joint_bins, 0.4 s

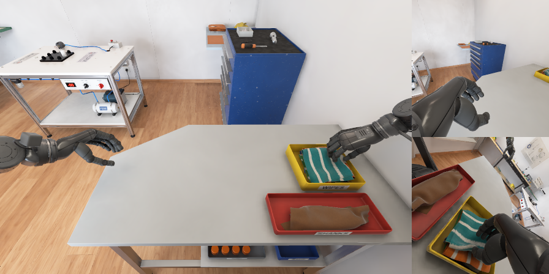R joints 81 55 -82 42 122 -86 -108, 524 -478 79, 12 -5 -99, 3 100 -5, 24, tips 15 27 124, 21 66 125, 4 67 125, -13 67 122, -27 69 109. L joints 107 83 -117 112 124 -22 4, 458 271 170, 4 -65 -75, -98 13 -17, 36, tips 15 -21 124, 21 -73 125, 4 -72 125, -13 -73 121, -28 -75 109. Torso joints 277. Base. Head 0 40. Camera 103 0 573, 73 0 -68, 0 -100 0

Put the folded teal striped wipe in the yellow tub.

138 131 129 139 122 120 147 64 128 128 128 128 128 128 128 128 128 128 128 128 128 128 128 128 128 128 128 128 128 128 97 128 128 128 128 128 128 128 128 128 128 128 128 128 128 128 128 128 128 128 128 128
